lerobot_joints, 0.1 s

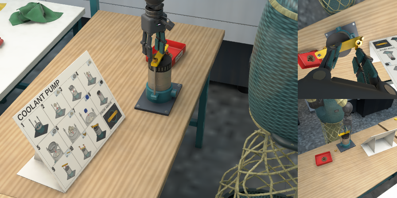R joints 150 8 30 125 -37 -38 92, 562 -38 240, 0 0 -100, 60 80 0, 44. Torso joints 656. Camera 122 1357 1131, 25 -75 -61, -95 -31 0
{"j1.pos": 149.7, "j2.pos": 8.3, "j3.pos": 30.4, "j4.pos": 124.9, "j5.pos": -37.4, "j6.pos": -37.6, "j7.pos": 91.6, "grip.pos": 39, "t1.pos": 656.2}

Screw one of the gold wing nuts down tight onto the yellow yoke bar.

{"j1.pos": 150.3, "j2.pos": 10.4, "j3.pos": 29.7, "j4.pos": 126.9, "j5.pos": -39.6, "j6.pos": -37.4, "j7.pos": 88.0, "grip.pos": 39, "t1.pos": 656.0}
